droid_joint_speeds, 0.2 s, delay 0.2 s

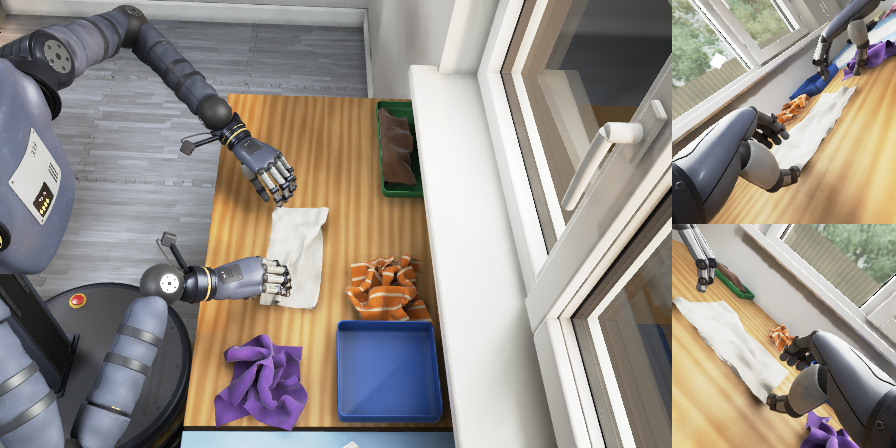R joints 37 42 -63 129 0 -64 59, 498 -66 818, 42 16 -89, 83 32 45, 51, tips 15 14 124, 21 80 125, 4 80 125, -13 80 122, -28 83 110. L joints 27 66 -53 120 42 -12 19, 497 159 808, 40 -39 -83, -60 58 -56, 41, tips 15 -18 124, 21 -75 125, 4 -75 125, -13 -75 121, -27 -78 110. Torso joints 590. Base. Camera 577 -668 1846, 4 59 -80, 100 0 5

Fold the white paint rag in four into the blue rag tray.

[0.22, 0.04, 0.03, 0.00, 0.48, -0.01, -0.22, 0.36, 0.000, -0.006, 0.000, 0.000, 0.000, 0.000, 0.000, 0.005, 0.000, 0.000, 0.007, 0.000, 0.004, 0.006, 0.000, -0.06, 0.17, 0.09, 0.15, 0.02, 0.02, 0.08, 0.54, 0.000, 0.000, 0.000, 0.000, 0.000, 0.000, 0.000, 0.000, 0.000, 0.000, 0.000, 0.000, 0.000, 0.000, 0.000, 0.000, 0.000, 0.000, 0.00]
